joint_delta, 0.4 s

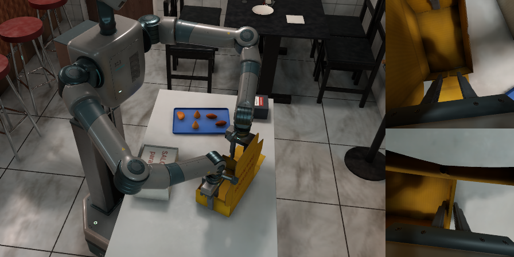R joints 73 26 -99 88 75 -72 66, 612 -120 35, 0 1 -100, 0 -100 -1, 23. L joints 92 23 -122 93 91 -59 -22, 607 121 85, -1 0 -100, -100 2 1, 46. Torso joints 809. Base. Camera 1052 -1014 1371, -38 63 -67, 85 52 0

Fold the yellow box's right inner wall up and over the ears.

R501498500497501495504489 L491498494496489508504501 T499 B500500500
